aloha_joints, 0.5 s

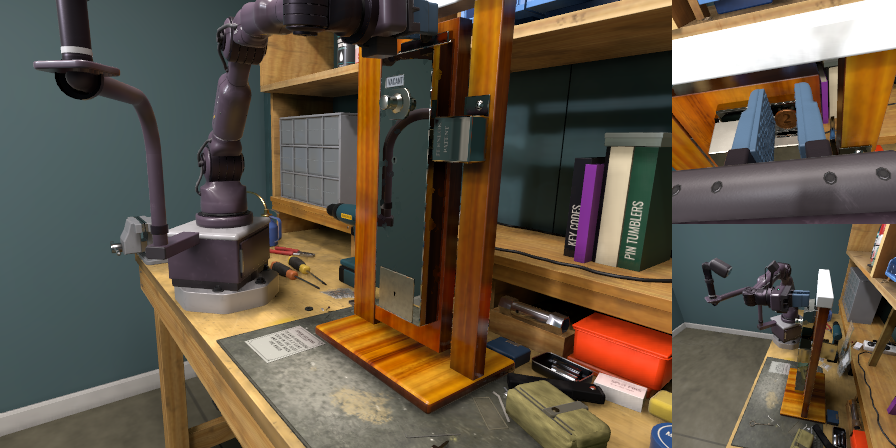R joints 51 38 -4 62 95 101 81, 429 -275 527, 70 71 7, 71 -70 0, 20. Camera 428 -892 368, -18 96 -20, 98 18 1
[0.892, 0.656, -0.069, 1.079, 1.654, 1.759, 1.418, 0.22]

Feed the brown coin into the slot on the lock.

[0.894, 0.661, -0.069, 1.098, 1.650, 1.763, 1.393, 0.16]
